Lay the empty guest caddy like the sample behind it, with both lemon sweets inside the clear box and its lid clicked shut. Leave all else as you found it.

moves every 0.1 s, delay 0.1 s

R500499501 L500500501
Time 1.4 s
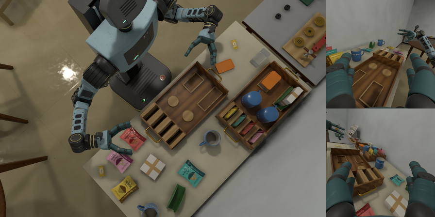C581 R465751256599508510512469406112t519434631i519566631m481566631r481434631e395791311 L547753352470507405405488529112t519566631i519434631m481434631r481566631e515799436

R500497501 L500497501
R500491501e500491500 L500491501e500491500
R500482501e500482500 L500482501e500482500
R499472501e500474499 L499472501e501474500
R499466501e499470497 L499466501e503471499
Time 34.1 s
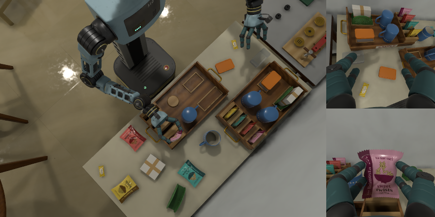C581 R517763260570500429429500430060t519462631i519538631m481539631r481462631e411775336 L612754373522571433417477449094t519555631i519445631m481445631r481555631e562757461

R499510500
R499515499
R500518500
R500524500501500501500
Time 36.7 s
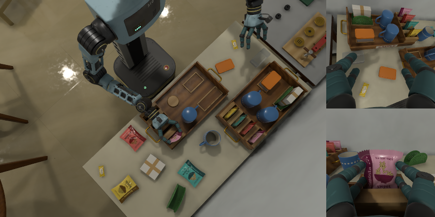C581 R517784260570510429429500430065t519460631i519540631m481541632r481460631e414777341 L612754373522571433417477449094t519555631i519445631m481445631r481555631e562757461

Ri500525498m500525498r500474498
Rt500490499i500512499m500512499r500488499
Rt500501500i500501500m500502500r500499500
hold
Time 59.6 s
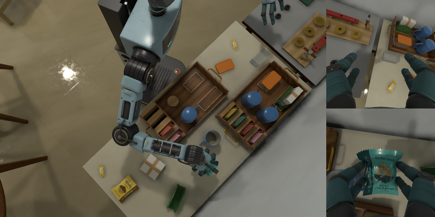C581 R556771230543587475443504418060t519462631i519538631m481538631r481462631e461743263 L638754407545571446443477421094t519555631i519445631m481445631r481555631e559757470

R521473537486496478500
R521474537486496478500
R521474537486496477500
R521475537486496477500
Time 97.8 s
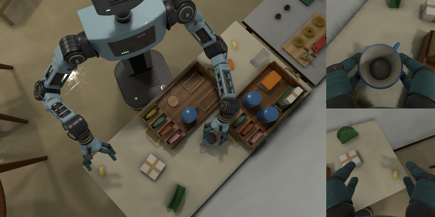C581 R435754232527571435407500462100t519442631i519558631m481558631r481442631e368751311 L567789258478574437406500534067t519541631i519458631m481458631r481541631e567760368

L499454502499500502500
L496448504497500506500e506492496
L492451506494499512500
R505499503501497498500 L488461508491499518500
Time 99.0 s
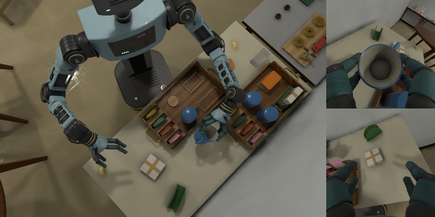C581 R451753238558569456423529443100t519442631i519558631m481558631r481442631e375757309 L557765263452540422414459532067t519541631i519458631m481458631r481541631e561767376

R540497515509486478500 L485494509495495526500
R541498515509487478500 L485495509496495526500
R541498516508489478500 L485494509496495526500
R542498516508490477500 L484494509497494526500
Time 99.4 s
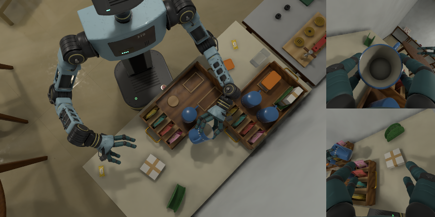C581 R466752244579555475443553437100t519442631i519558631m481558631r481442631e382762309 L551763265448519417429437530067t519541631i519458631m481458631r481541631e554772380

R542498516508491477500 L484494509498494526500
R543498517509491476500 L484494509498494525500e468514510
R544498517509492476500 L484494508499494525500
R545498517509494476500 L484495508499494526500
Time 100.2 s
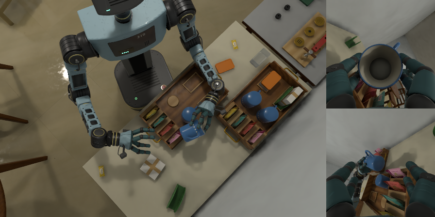C581 R492750254599515495484582445100t519442631i519558631m481558631r481442631e402774317 L542759269456492411465410525067t519541631i519458631m481458631r481541631e535779388

R540498516511500480500 L484493508502493526500
R531498513508500485500 L484493508503493525500
R519499508 L484493508503494525500
L484493508503494525500
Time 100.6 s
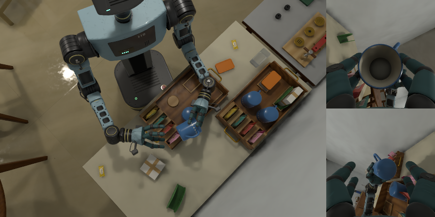C581 R504750259600496496502589454100t519442631i519558631m481558631r481442631e411777322 L538758271466483407490403521067t519541631i519458631m481458631r481541631e525780392

L484493508504494525500e466498512
L486494507503495521500e470497510
L491496505502496514500
hold
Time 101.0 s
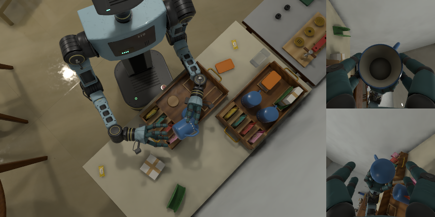C581 R505750259600494496504589455100t519442631i519558631m481558631r481442631e412777323 L533756273477479405513403518067t519541631i519458631m481458631r481541631e516780396

hold
L500499501
hold
hold
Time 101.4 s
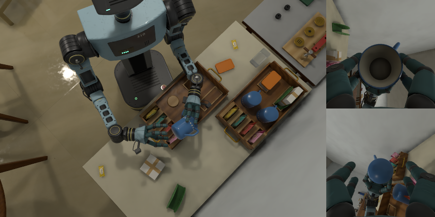C581 R505750259600494496504589455100t519442631i519558631m481558631r481442631e412777323 L533755274479479405517403518067t519541631i519458631m481458631r481541631e515780396

R512502506
R524504511501499500500
R534505514
R537506515501498501500
R533505514
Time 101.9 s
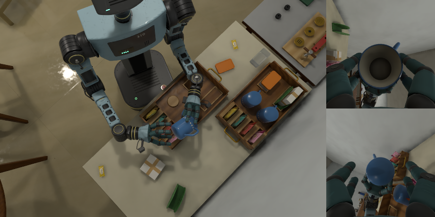C581 R512751262600494497504590456100t519442631i519558631m481558631r481442631e416777323 L533755274479479405517403518067t519541631i519458631m481458631r481541631e515780396

R527504512
R517502508500499500500
hold
R503500503
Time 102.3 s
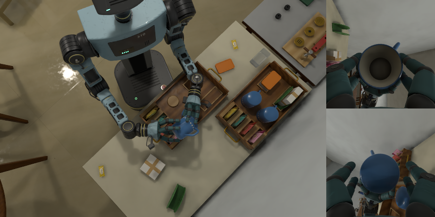C581 R520752265600495498504590456100t519442631i519558631m481558631r481442631e420777323 L533755274479479405517403518067t519541631i519458631m481458631r481541631e515780396

hold
hold
hold
Rt500506500i500494500m500495500r500505500
Rt500512500i500487500m500488500r500511500
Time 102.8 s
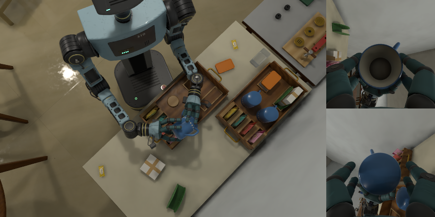C581 R521752265600494499504590456097t519443631i519557631m481557631r481443631e420777324 L533755274479479405517403518067t519541631i519458631m481458631r481541631e515780396

Rt500512500r500511500
Rt500512500i500488500m500489500r500511500
Rt500512500i500488500m500489500r500511500
Rt499500500i500495500m500489500r500511500
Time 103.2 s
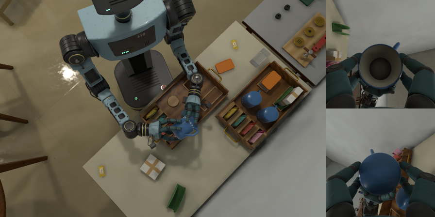C581 R521752265600494499504590456069t519457631i519543631m481544631r481456631e420777324 L533756274479479405516403518067t519541631i519458631m481458631r481541631e515780396

Rt500498500i500499500m500496500r500504500
Rt500504500i500495500
Rt500511499i500488499m500490499r500511499 Lt500491500i500514499m500515500r500486500
Rt500516499i500480498m500481498r500520498 Lt500497500i500505500m500505500r500495500
R500499501t500516499i500479498m500479498r500522498 Lt500501500i500499500m500499500r500501500
Lt500503500i500497500m500497500r500503500
R499499501r500520498 L501500502t500505500i500496500m500496500r500505500
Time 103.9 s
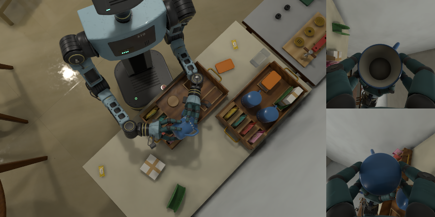C581 R521752265600495499504590456065t519459631i519540631m481542631r481459631e420777323 L533755274479479405516403518071t519543631i519455631m481455631r481543631e515780396

R494497501497498502500 L507502509t500515500i500487500m500487500r500514500
R489495503493496504500 L515505519501500500500t500512500m500489500r500511500
R489493508488493506500 L525508530t500507500i500493500m500493500
R492493515485490508500 L533509538503500499500
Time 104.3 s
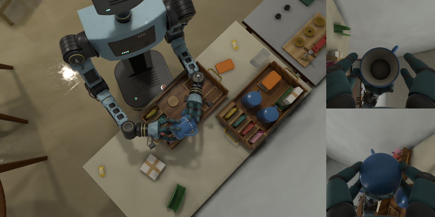C581 R519752266600498502503587451065t519459631i519540631m481542631r481459631e418776322 L536757278479479404517403517095t519555631i519445631m481445631r481554631e516779399

R496494520483488509500 L543508543507499498500
R498496523481487509500 L550505546513499497500e530492537
R499498524481486510500 L555500547518498496500e539488538
R499500524480486510500 L556497546522498496500e546484537
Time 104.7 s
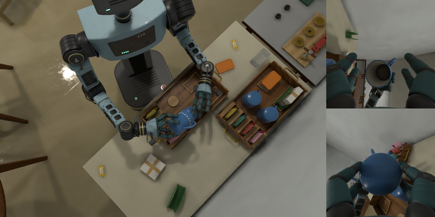C581 R518750272599508514503577436065t519459631i519540631m481542631r481459631e415775316 L550759292480490403514401507095t519555631i519445631m481445631r481555631e523777410

R498502524481486510500 L556494545524497495500e549481534
R498504524481487510500 L556494543526496495500e550478530
R498505525481487510500 L557493543526496494500
R499505525481487510500 L557493543526496494500
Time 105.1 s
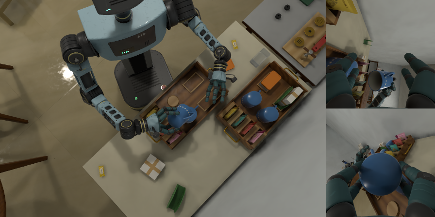C581 R517752280594523525505562422065t519459631i519540631m481542631r481459631e413772311 L568759305483517403510402481095t519555631i519445631m481445631r481555631e538771421

R499506525481486510500 L557493543526496494500
R499507525481486510500 L557493543526496494500
R498508524481486510500 L557493542526496494500
R498509524481487510500 L556493541525496494500
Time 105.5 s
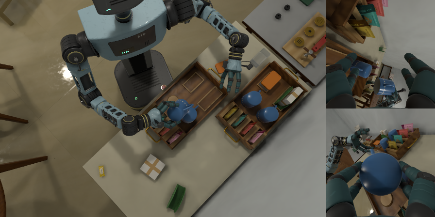C581 R517754288587538531512546412065t519459631i519540631m481542631r481459631e412770307 L585758319487544411506411455095t519555631i519445631m481445631r481555631e551762426

R498509525481487510500 L552493538524497495500
R499510525481487510500 L546494535522497495500
R498511525481486510500 L540494530519497496500
R498513525481486510500 L533495525515497496500
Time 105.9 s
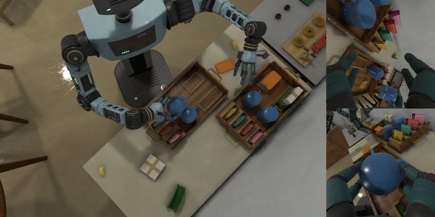C581 R517758295578553533520528406065t519459631i519540631m481542631r481459631e413767303 L600757331492564423503423436095t519555631i519445631m481445631r481555631e562753428

R498515525481486510500 L522496517511498498500
R498517525480487510500
R499522526481487510500
R499528525482487509500
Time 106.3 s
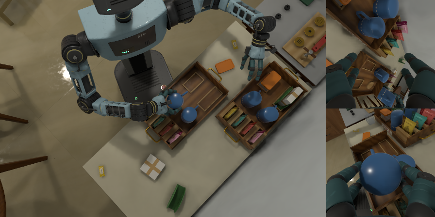C581 R516764303567568531532511406065t519459631i519540631m481542631r481459631e414765300 L606756335494571430503430429095t519555631i519445631m481445631r481555631e565749428

R499535521485489507500 L499499501500500499500
R498540515489492505500
R498541509
R498537504497498502500
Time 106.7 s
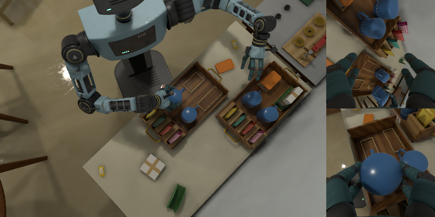C581 R516777308559576527541500409065t519459631i519540631m481542631r481459631e414765301 L606756335495571430503430429095t519555631i519445631m481445631r481555631e565749428

R498525502
R498514501
hold
hold
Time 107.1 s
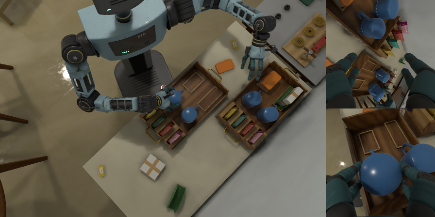C581 R516782308559577527541500409065t519459631i519540631m481542631r481459631e412767303 L606756335495571430503430429095t519555631i519445631m481445631r481555631e565749428

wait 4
R499499500
R498499500 L498500500
hold
R498499500
hold
hold
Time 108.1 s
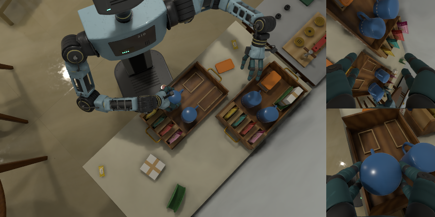C581 R516782308558577526541500409065t519459631i519540631m481542631r481459631e412767303 L606756335495571430503430429095t519555631i519445631m481445631r481555631e565749428

R499500500
R500503501
R500505501
R499506501
R499507501
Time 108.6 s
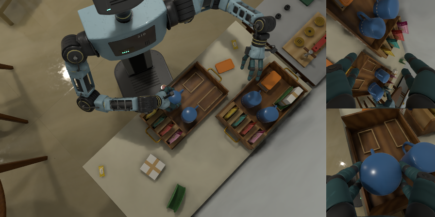C581 R516783308558577527541500409065t519459631i519540631m481542631r481459631e412767303 L606756335495571430503430429095t519555631i519445631m481445631r481555631e565749428

R499507500
R499507500
R499506500
R498506501
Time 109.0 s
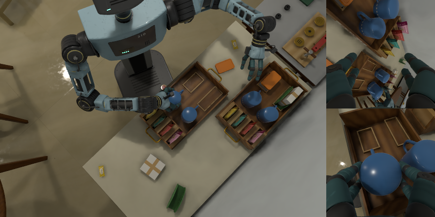C581 R516786308558577527541500409065t519459631i519540631m481542631r481459631e412767304 L606756335495571430503430429095t519555631i519445631m481445631r481555631e565749428

R498506501
R498506501
R499507500500500499500
hold
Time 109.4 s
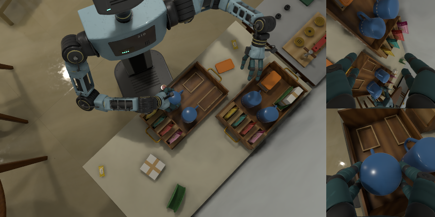C581 R516788308559577526541500409065t519459631i519540631m481542631r481459631e411768304 L606756335495571430503430429095t519555631i519445631m481445631r481555631e565749428

R499503500
R499501501
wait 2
Rt500507499i500489499m500489499r500510499
Rt500499500i500499500m500499500r500499500
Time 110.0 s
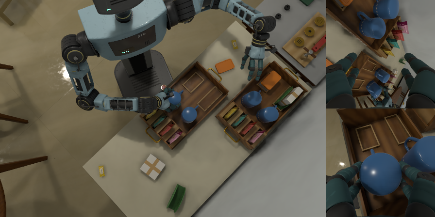C581 R516789308559576526541500409067t519458631i519541631m481543631r481459631e411768305 L606756335495571430503430429095t519555631i519445631m481445631r481555631e565749428

Rt500498500i500502500m500502500r500498500
Rt500496500i500504500m500504500r500496500
Rt500490500i500511500m500510500r500490500
Rt500487500i500514500m500514500r500487500
Rt500491500i500510500m500509500r500490500
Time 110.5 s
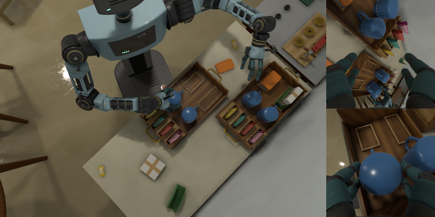C581 R516789308559576527541500409086t519448631i519550631m481551631r481450631e410768305 L606756335495571430503430429095t519555631i519445631m481445631r481555631e565749428

hold
Ri500501500
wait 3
R498494500
R496484499
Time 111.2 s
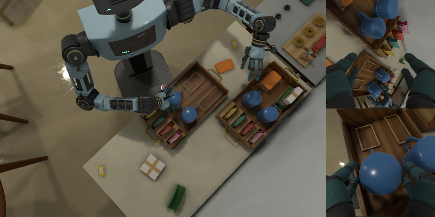C581 R516789308559576527541500409094t519445631i519555631m481555631r481445631e410768305 L606756335495571430503430429095t519555631i519445631m481445631r481555631e565749428

R493471498
R491459497
R487450494500499501500
R483444488
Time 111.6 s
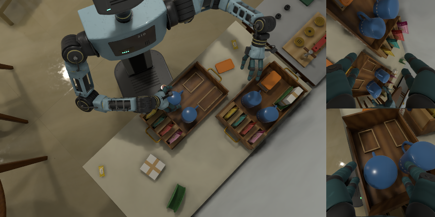C581 R514778307559576526541500409094t519445631i519555631m481555631r481445631e411766302 L606756335495571430503430429095t519555631i519445631m481445631r481555631e565749428

R477447478499497502500
R471455466498495503500
R465468455497493504500
R462481447497492505500
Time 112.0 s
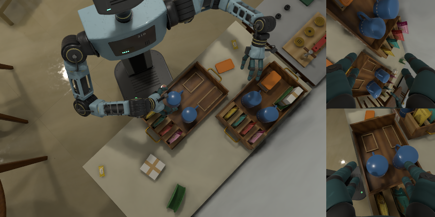C581 R506764298556578527545499411094t519445631i519555631m481555631r481445631e410760295 L606756335495571430503430429095t519555631i519445631m481445631r481555631e565749428

R460492443497492505500
R460499441497492505500
R459504440497492505500
R459507441497492506500
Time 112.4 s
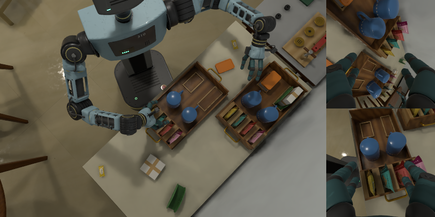C581 R495762280549582529552499415094t519445631i519555631m481555631r481445631e405754290 L606756335495571430503430429095t519555631i519445631m481445631r481555631e565749428

R459509441497492506500
R460511442496492506500
R461514443496493505500
R463516445496493505500
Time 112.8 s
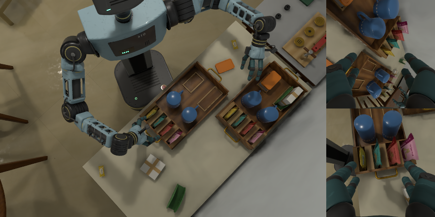C581 R483766262542585531560500420094t519445631i519555631m481555631r481445631e403748287 L606756335495571430503430429095t519555631i519445631m481445631r481555631e565749428

R465518450496494505500
R468520456497494505500
R473519462497495504500
R477517468497496504500
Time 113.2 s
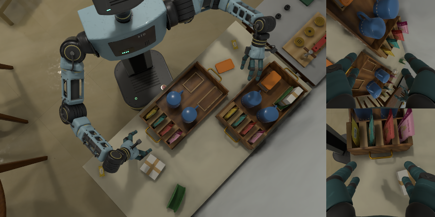C581 R473771247536588531565500424094t519445631i519555631m481555631r481445631e403744284 L606756335495571430503430429095t519555631i519445631m481445631r481555631e565749428

R482514476498497503500
hold
hold
hold
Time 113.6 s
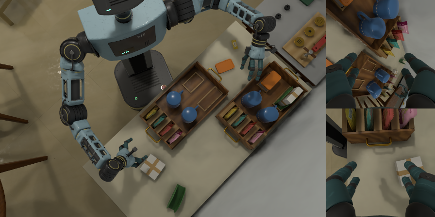C581 R469775241533589531567501426094t519445631i519555631m481555631r481445631e404742283 L606756335495571430503430429095t519555631i519445631m481445631r481555631e565749428

hold
R499500500
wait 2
B502498502
B509494507
B518487516
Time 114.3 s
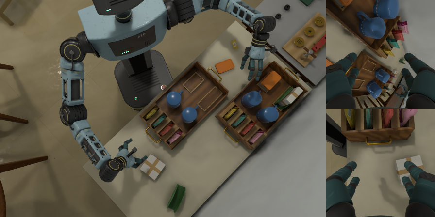C581 R470775241533589531567501426094t519445631i519555631m481555631r481445631e405742281 L606756335495571430503430429095t519555631i519445631m481445631r481555631e564749427

B529480524
B538474532
B546469538
B551466543
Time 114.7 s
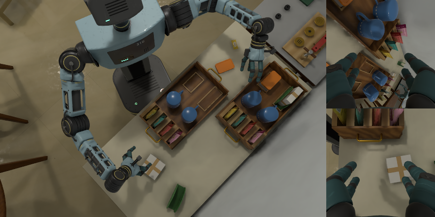C581 R479775224530589533574501432094t519445631i519555631m481555631r481445631e410742259 L606756330501571429509430429095t519555631i519445631m481445631r481555631e557749419

B555464546
B557463548
B557462548
B556463547
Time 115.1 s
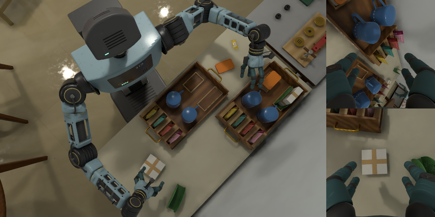C581 R496775200525589537582501443094t519445631i519555631m481555631r481445631e423742226 L607756322511571430519430431095t519555631i519445631m481445631r481555631e547749404

B552465544
B546469539
B538474532
B530480525
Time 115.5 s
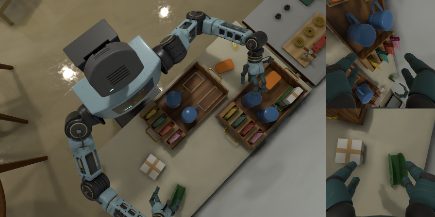C581 R510775183521589540588501452094t519445631i519555631m481555631r481445631e437742200 L609756316518571432526430434095t519555631i519445631m481445631r481555631e539749390

B520486517
B510493509
hold
hold
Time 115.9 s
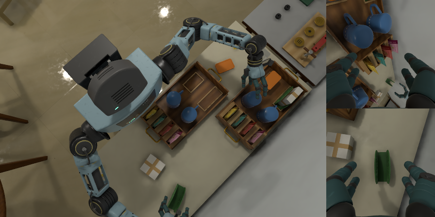C581 R517775177519589541590501456094t519445631i519555631m481555631r481445631e441742192 L610756314521571433529430435095t519555631i519445631m481445631r481555631e537749386

hold
hold
hold
hold
